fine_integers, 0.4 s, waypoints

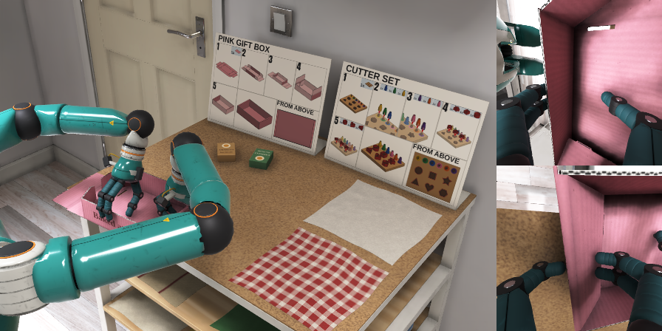R 548 -122 30, -3 17 -99, -11 98 17, 38, tips 0 -27 128, 12 28 130, -12 29 129. L 473 22 36, -46 -5 -89, 88 10 -46, 66, tips 0 41 143, 12 -42 144, -12 -42 144. Base. Camera -197 -973 897, 65 55 -53, 64 -76 0
54770,-12204,3021,1754,-31086,-2625,3812,0,-2676,12843,1152,2838,12962,-1151,2855,12945,47270,2246,3602,-18468,-20707,5095,6642,0,4143,14291,1151,-4214,14415,-1152,-4204,14413,0,0,0

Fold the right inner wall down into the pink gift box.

54945,-12750,2230,1743,-31155,-1233,3547,0,-2566,12895,1152,2669,12908,-1152,2723,12940,47288,2254,2855,-18351,-20592,5247,7063,0,5019,14423,1151,-3770,14394,-1152,-3830,14388,13,-4,-1
